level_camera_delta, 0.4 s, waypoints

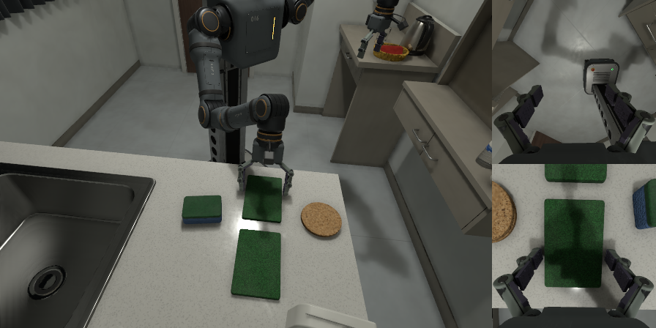R 64 544 451, -4 91 -40, -99 0 11, 106. L 503 390 1046, 0 100 0, -78 0 -63, 106. Camera 553, 2 70 72, 100 -3 0

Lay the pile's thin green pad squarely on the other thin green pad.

R500501500500501500493 L500500500
